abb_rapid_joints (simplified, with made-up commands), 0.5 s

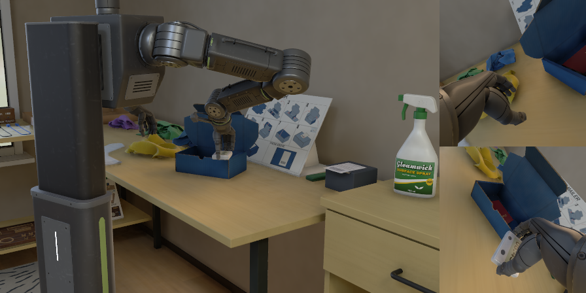R joints 72 56 -111 133 19 -58 77, 391 -131 108, 0 0 -100, 91 41 0, 64, tips 12 0 105, 18 77 105, 4 77 105, -10 77 102, -23 72 93. L joints 99 66 -135 122 26 -39 96, 460 245 126, 0 -17 -98, -100 -1 0, 45, tips 13 -11 105, 18 -68 105, 3 -68 106, -10 -69 102, -23 -70 92. Torso joints 795. Base. Camera -928 -1033 478, 81 55 -21, 56 -83 0
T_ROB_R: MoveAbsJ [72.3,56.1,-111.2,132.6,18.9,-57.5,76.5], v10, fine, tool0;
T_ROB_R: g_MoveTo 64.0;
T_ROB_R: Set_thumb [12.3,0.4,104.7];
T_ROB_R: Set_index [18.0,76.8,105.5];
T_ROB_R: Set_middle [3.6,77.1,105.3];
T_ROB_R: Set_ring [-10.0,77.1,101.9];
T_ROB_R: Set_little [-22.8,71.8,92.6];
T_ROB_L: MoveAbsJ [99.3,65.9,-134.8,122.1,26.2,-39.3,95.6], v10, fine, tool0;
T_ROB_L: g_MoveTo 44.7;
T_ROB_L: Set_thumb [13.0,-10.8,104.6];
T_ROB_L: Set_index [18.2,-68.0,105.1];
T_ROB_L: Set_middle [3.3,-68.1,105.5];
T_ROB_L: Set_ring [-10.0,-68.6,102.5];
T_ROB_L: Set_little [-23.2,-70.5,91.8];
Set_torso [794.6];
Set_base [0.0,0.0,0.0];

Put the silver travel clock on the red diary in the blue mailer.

T_ROB_R: MoveAbsJ [73.3,30.8,-104.2,110.8,29.0,-67.7,86.0], v300, fine, tool0;
T_ROB_R: g_MoveTo 49.1;
T_ROB_R: Set_thumb [13.2,36.4,100.6];
T_ROB_R: Set_index [17.5,56.1,104.4];
T_ROB_R: Set_middle [3.9,65.1,104.3];
T_ROB_R: Set_ring [-10.4,71.5,102.0];
T_ROB_R: Set_little [-23.4,73.9,91.6];
T_ROB_L: MoveAbsJ [99.0,65.9,-134.8,122.1,25.9,-39.3,95.8], v10, fine, tool0;
T_ROB_L: g_MoveTo 44.4;
T_ROB_L: Set_thumb [13.1,-11.5,104.6];
T_ROB_L: Set_index [18.9,-68.3,105.2];
T_ROB_L: Set_middle [3.4,-68.4,105.7];
T_ROB_L: Set_ring [-10.0,-69.0,102.5];
T_ROB_L: Set_little [-23.2,-71.0,91.5];
Set_torso [795.8];
Set_base [0.2,-0.1,0.0];
